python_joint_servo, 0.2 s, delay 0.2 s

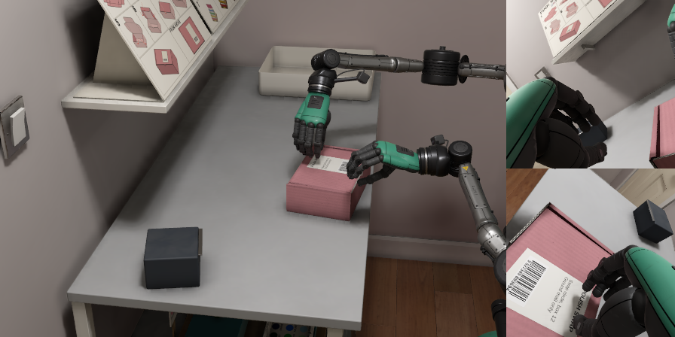R joints 97 24 -71 58 104 -76 -50, 649 -65 910, 1 0 -100, 17 99 0, 30, tips 15 24 124, 21 69 126, 4 70 125, -12 70 121, -27 72 109. L joints 51 47 -56 138 -22 -82 71, 542 124 942, 74 7 -67, -67 -6 -74, 20, tips 15 -29 125, 21 -64 125, 5 -64 125, -13 -64 121, -28 -67 109. Torso joints 163. Base. Camera 498 1596 1706, 17 -88 -45, -98 -18 -2
right.servo_j([1.694, 0.421, -1.238, 1.009, 1.816, -1.324, -0.874])
right.gripper.move(0.030)
right.move_thumb(0.015, 0.024, 0.124)
right.move_index(0.021, 0.069, 0.126)
right.move_middle(0.004, 0.070, 0.125)
right.move_ring(-0.012, 0.070, 0.121)
right.move_little(-0.027, 0.072, 0.109)
left.servo_j([0.885, 0.823, -0.973, 2.402, -0.377, -1.440, 1.245])
left.gripper.move(0.020)
left.move_thumb(0.015, -0.029, 0.125)
left.move_index(0.021, -0.064, 0.125)
left.move_middle(0.005, -0.064, 0.125)
left.move_ring(-0.013, -0.064, 0.121)
left.move_little(-0.028, -0.067, 0.109)
torso.move(0.163)
base.move(0.000, 0.000, 0.000)

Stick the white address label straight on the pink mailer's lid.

right.servo_j([1.676, 0.630, -1.230, 1.282, 1.828, -1.265, -0.734])
right.gripper.move(0.064)
right.move_thumb(0.015, 0.005, 0.124)
right.move_index(0.021, 0.089, 0.126)
right.move_middle(0.004, 0.089, 0.125)
right.move_ring(-0.012, 0.088, 0.121)
right.move_little(-0.027, 0.089, 0.110)
left.servo_j([0.920, 0.946, -0.865, 2.405, -0.104, -1.295, 1.197])
left.gripper.move(0.054)
left.move_thumb(0.015, -0.009, 0.125)
left.move_index(0.021, -0.084, 0.125)
left.move_middle(0.004, -0.083, 0.125)
left.move_ring(-0.013, -0.084, 0.121)
left.move_little(-0.028, -0.085, 0.109)
torso.move(0.162)
